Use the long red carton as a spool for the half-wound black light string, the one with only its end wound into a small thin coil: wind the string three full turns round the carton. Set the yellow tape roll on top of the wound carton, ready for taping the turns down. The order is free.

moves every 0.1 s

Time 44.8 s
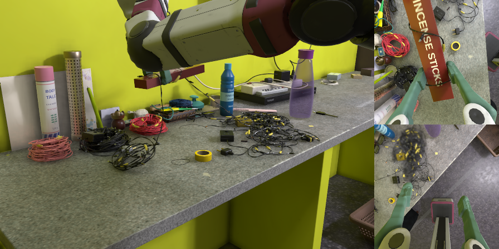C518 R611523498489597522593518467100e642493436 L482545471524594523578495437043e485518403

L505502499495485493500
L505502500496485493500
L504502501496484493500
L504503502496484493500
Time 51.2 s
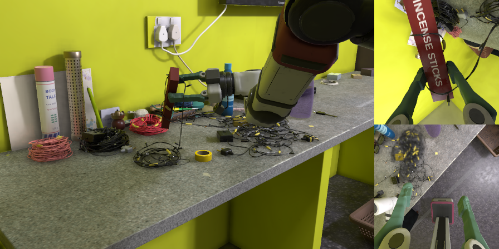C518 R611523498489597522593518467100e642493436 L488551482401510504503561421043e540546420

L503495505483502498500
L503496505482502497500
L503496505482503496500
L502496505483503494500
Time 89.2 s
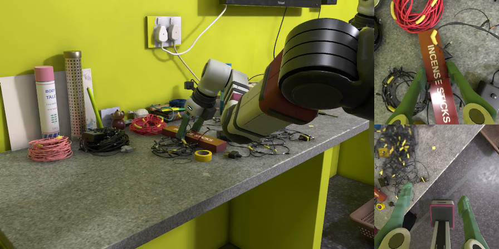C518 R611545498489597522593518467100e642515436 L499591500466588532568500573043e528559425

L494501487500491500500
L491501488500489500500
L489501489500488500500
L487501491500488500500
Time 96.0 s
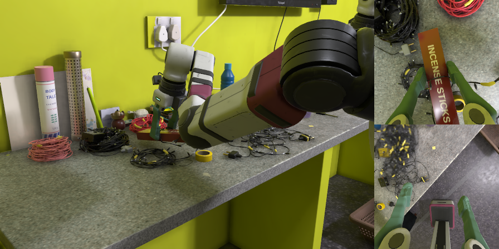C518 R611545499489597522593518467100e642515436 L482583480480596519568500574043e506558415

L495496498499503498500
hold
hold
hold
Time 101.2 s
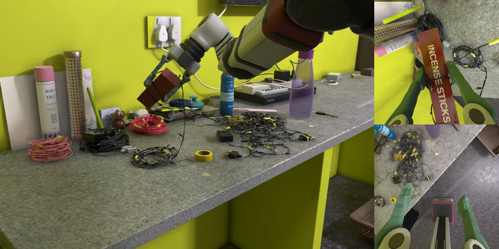C518 R611520499489597522593518467100e642490436 L478554479432572485573568496043e528526430

L505505500489510504500
L503502500493506502500
hold
hold
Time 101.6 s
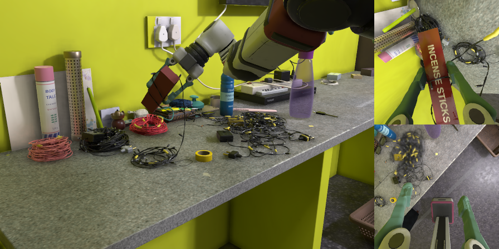C518 R611520499489597522593518467100e642490436 L479555479429568484570569484043e531527430

hold
hold
hold
L500504498494504503500
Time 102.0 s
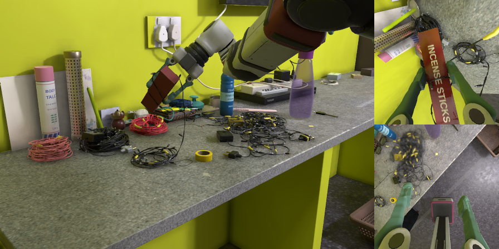C518 R611520499489597522593518467100e642490436 L479555479428568484570570483043e530527430

L500508496488509505500
L501509496486511505500
L502508496486510503500
L503507496485510502500
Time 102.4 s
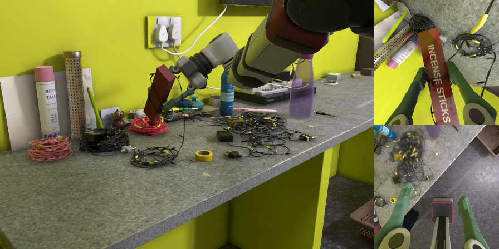C518 R611520499489597522593518467100e642490436 L479559477422560481561567458043e533530429

L504506496485510501500
L505505496485509500500
L506504495485508499500
L507503495485508497500
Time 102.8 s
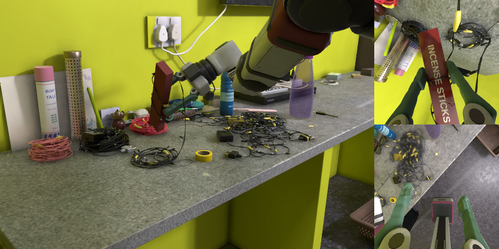C518 R611520499489597522593518467100e642490436 L482562475420556479554553435043e535532428

L508502495485508496500
L508502495485507496500
L509502495485507495500
L509502496485508495500
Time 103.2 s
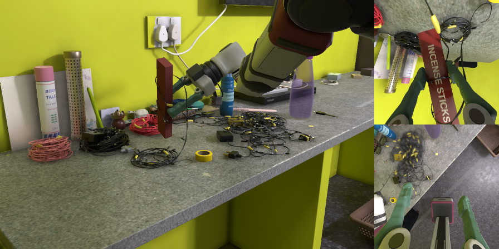C518 R611520499489597522593518467100e642490436 L486563474421557476549533419043e537532428

L509502497485508495500
L509503498486509494500
L509502499487508494500
L505501498492505497500
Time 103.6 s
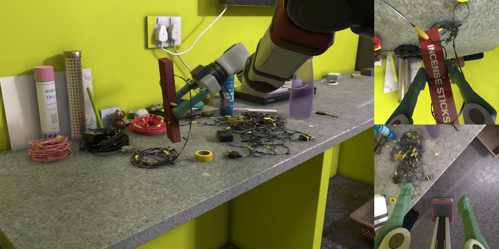C518 R611520499489597522593518467100e642490436 L489564473423558473540511409043e539532428

hold
hold
hold
hold
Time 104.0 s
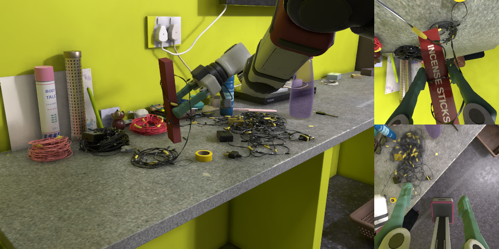C518 R611520499489597522593518467100e642490436 L489564473423558474539511409043e539533428

L501501501495504496500
L501502501489508492500
L500501501488509490500
L500501502489509491500
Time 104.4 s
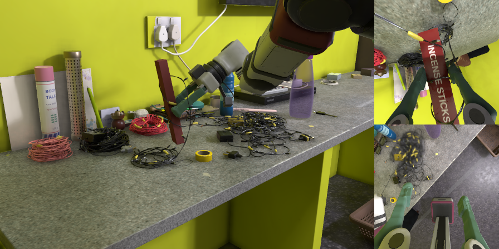C518 R611520499489597522593518467100e642490436 L489565473427563473529493404043e538531428

L501501502490509491500
L502501502490509491500
L503501503490510491500
L503501503490511491500
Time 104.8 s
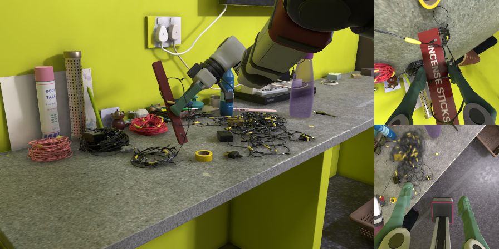C518 R611520499489597522593518467100e642490436 L490565475432569473512474404043e538529430

L503500503491512491500
L503499504491511491500
L503500503492511490500
L504499504493511489500
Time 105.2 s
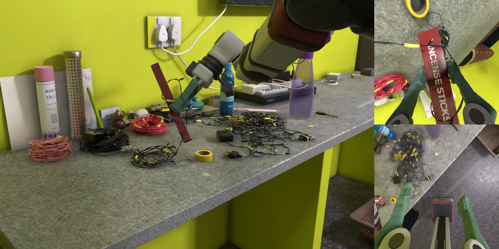C518 R611520499489597522593518467100e642490436 L492566476439575476490462408043e537527430

L504500504493510489500
L504501504493510488500
L504502502494509487500
L504503501496508487500
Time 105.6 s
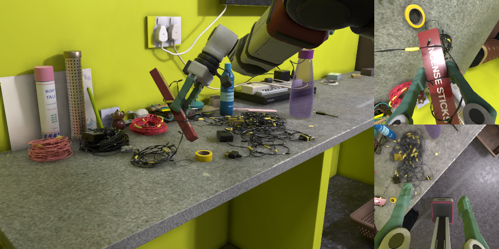C518 R611520499489597522593518467100e642490436 L494566478450583476469457415043e535524432

L505505500497507485500
L505506499496506484500
L506506498497506484500
L507507498498505484500
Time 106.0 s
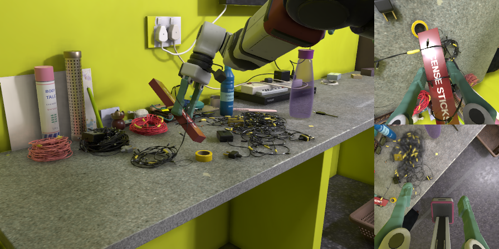C518 R611520499489597522593518467100e642490436 L496569477469592476451463421043e531521432

L508507497499504484500
L508504498499503485500
L505502498499502490500
hold
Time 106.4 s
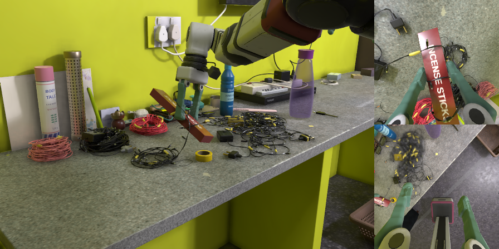C518 R611520499489597522593518467100e642490436 L499571476485596476442472424043e528519432

hold
hold
L499493505504501494500
L498486509507503487500
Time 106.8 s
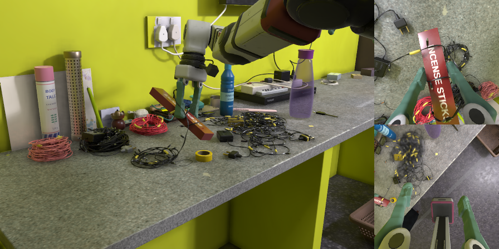C518 R611520499489597522593518467100e642490436 L499569478491597479440478423043e526519432

L498482511508503484500
L499481511509502484500
L502480511510500484500
L504480511509498485500
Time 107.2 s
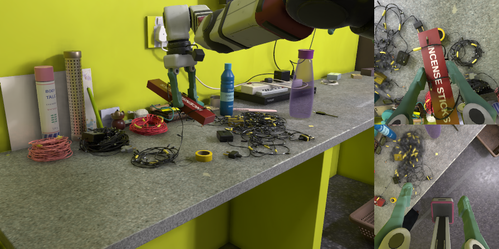C518 R611520499489597522593518467100e642490436 L499561483515599493436504423043e518513431

L506481509507495485500
L508482508506492486500
L509484507504489487500
L510485506501487487500
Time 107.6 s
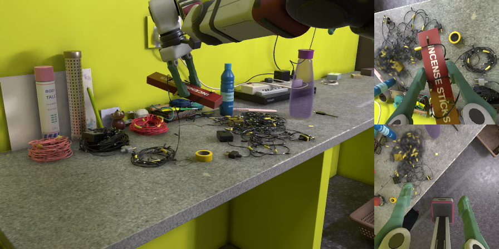C518 R611520499489597522593518467100e642490436 L502554486535594504450522416043e513509430

L510486506499486488500
L511488505497486490500
L510489505496485491500
L510490505496485492500
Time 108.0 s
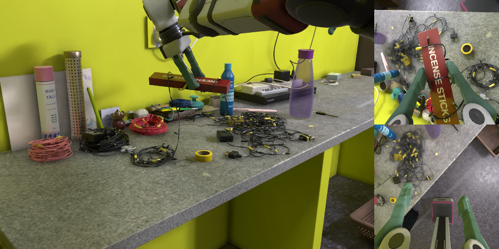C518 R611520499489597522593518467100e642490436 L507548489547588510474524406043e511505430

L509491505495485494500
L507492504494485494500
L507491505494484494500
L507492505494484495500
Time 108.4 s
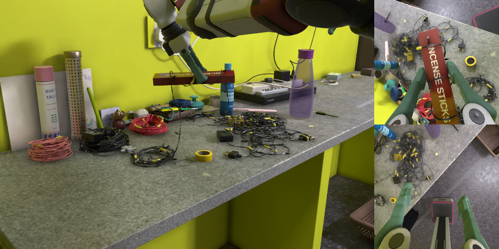C518 R611520499489597522593518467100e642490436 L510545492552584514499517401043e510506429

L507493505494485496500
L506494504494486496500
L504496502496491498500
hold
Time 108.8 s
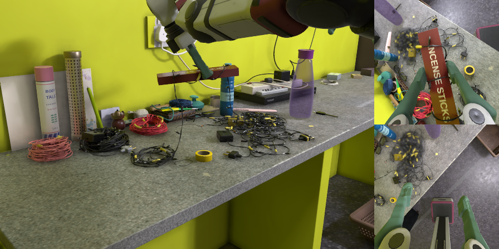C518 R611520499489597522593518467100e642490436 L512543493553583517517509402043e509508428

hold
hold
hold
hold
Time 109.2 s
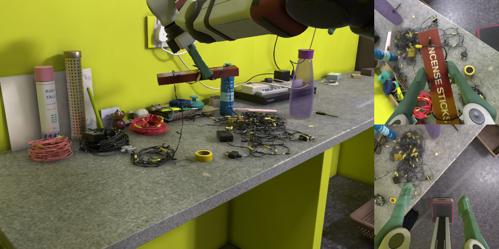C518 R611520499489597522593518467100e642490436 L512543493553583517517509402043e509508428

hold
hold
hold
hold
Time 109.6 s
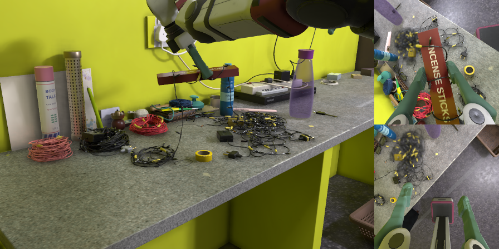C518 R611520499489597522593518467100e642490436 L512543493553583517516509402043e509508428

hold
hold
hold
hold
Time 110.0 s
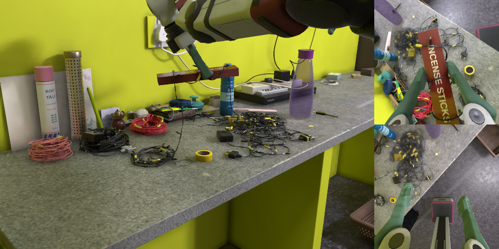C518 R611520499489597522593518467100e642490436 L512543493553583517516509402043e509508428

hold
hold
hold
hold
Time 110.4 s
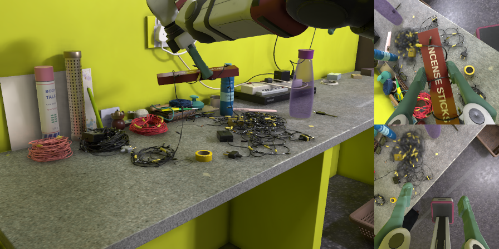C518 R611520499489597522593518467100e642490436 L512543493553583517516509402043e509508428

hold
hold
hold
hold
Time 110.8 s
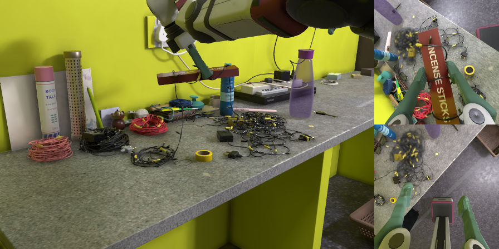C518 R611520499489597522593518467100e642490436 L512543493553583517516509402043e509508428

hold
hold
hold
hold
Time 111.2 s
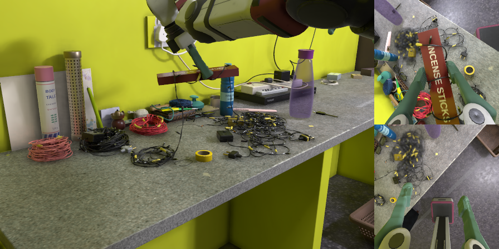C518 R611520499489597522593518467100e642490436 L512543493553583517516509402043e509508428

hold
hold
hold
hold
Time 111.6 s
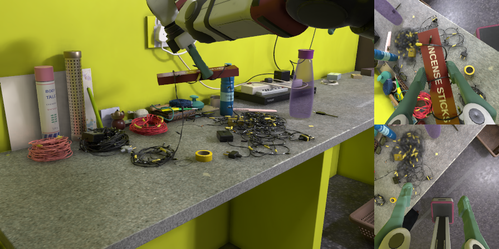C518 R611520499489597522593518467100e642490436 L512543493553583517516509402043e509508428

hold
hold
hold
hold
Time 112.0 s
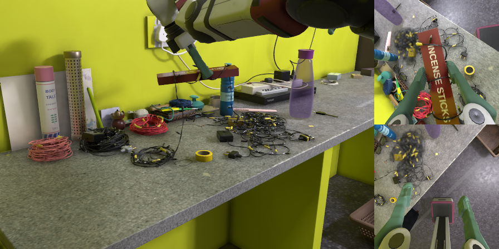C518 R611520499489597522593518467100e642490436 L512543493553583517516509402043e509508428

hold
hold
hold
hold
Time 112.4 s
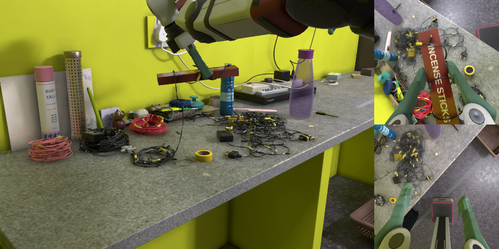C518 R611520499489597522593518467100e642490436 L512543493553583517516509402043e509508428

hold
hold
hold
hold
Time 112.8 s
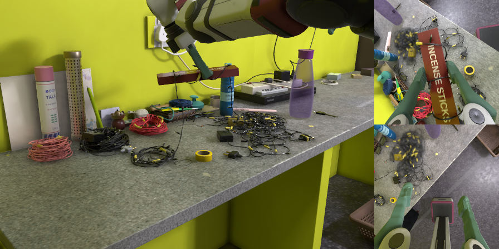C518 R611520499489597522593518467100e642490436 L512543493553583517516509402043e509508428

hold
hold
hold
hold
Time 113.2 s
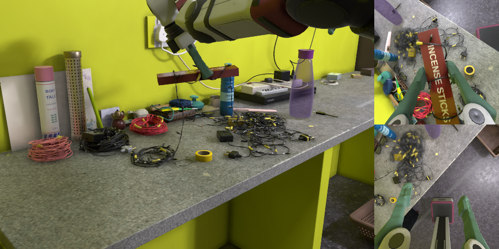C518 R611520499489597522593518467100e642490436 L512543493553583517516509402043e509508428

hold
hold
hold
hold
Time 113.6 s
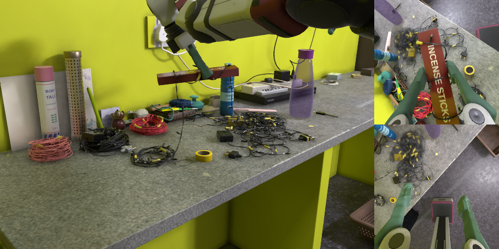C518 R611520499489597522593518467100e642490436 L512543493553583517516509402043e509508428

hold
hold
hold
hold
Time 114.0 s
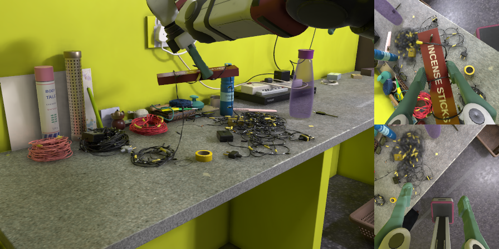C518 R611520499489597522593518467100e642490436 L512543493553583517516509402043e509508428

hold
hold
hold
hold
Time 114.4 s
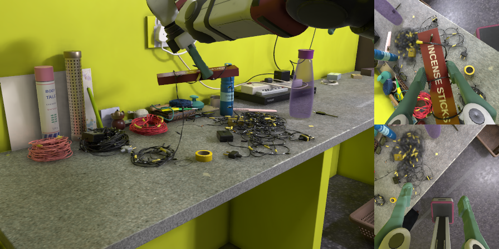C518 R611520499489597522593518467100e642490436 L512543493553583517516509402043e509508428

hold
hold
hold
hold
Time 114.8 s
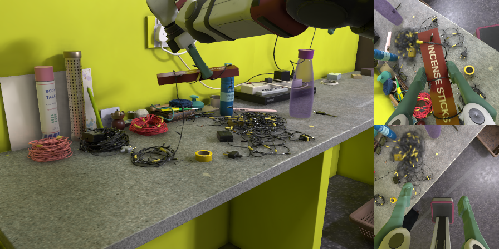C518 R611520499489597522593518467100e642490436 L512543493553583517516509402043e509508428

hold
hold
hold
hold
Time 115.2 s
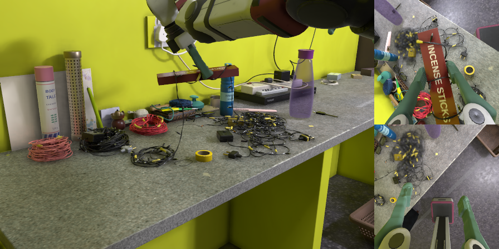C518 R611520499489597522593518467100e642490436 L512543493553583517516509402043e509508428

hold
hold
hold
hold
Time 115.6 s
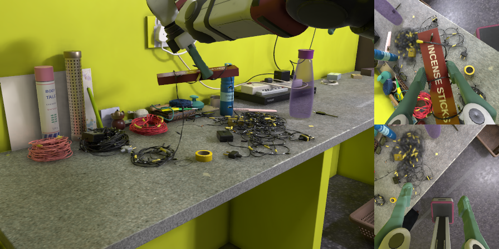C518 R611520499489597522593518467100e642490436 L512543493553583517516509402043e509508428

hold
hold
hold
hold
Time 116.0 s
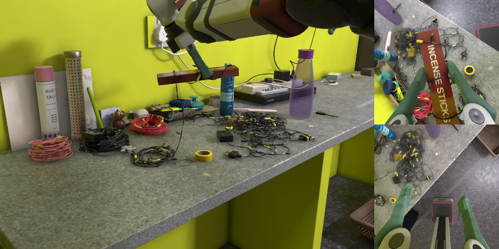C518 R611520499489597522593518467100e642490436 L512543493553583517516509402043e509508428

hold
hold
hold
hold
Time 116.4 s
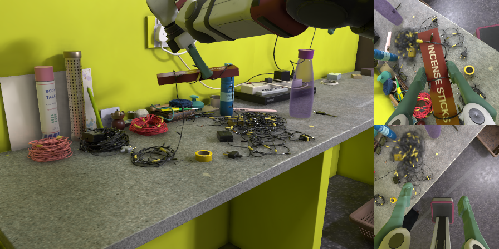C518 R611520499489597522593518467100e642490436 L512543493553583517516509402043e509508428

hold
hold
hold
hold
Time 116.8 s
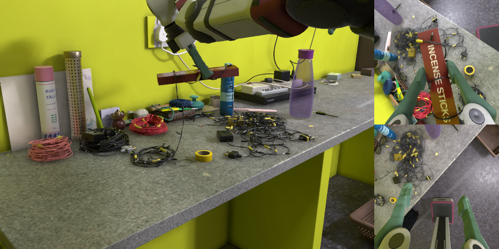C518 R611520499489597522593518467100e642490436 L512543493553583517516509402043e509508428

hold
hold
hold
hold
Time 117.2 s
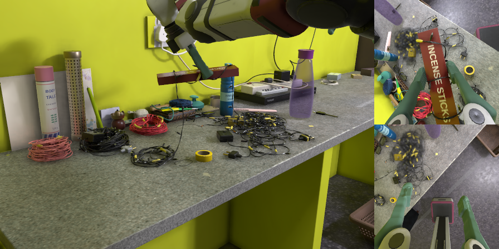C518 R611520499489597522593518467100e642490436 L512543493553583517516509402043e509508428

hold
hold
hold
hold
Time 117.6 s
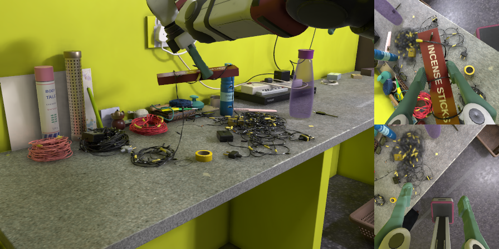C518 R611520499489597522593518467100e642490436 L512543493553583517516509402043e509508428

hold
hold
hold
hold
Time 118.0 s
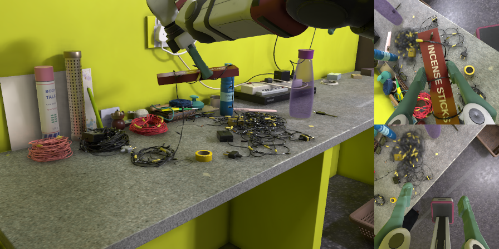C518 R611520499489597522593518467100e642490436 L512543493553583517516509402043e509508428

hold
hold
hold
hold
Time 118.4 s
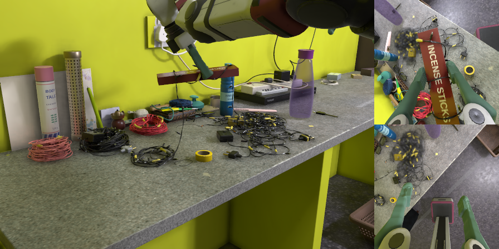C518 R611520499489597522593518467100e642490436 L512543493553583517516509402043e509508428

hold
hold
hold
hold
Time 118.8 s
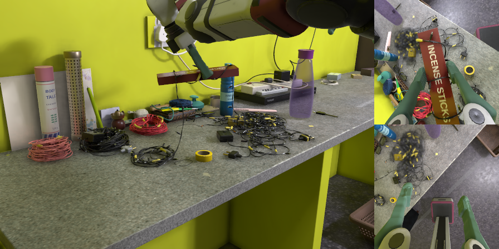C518 R611520499489597522593518467100e642490436 L512543493553583517516509402043e509508428

hold
hold
hold
hold
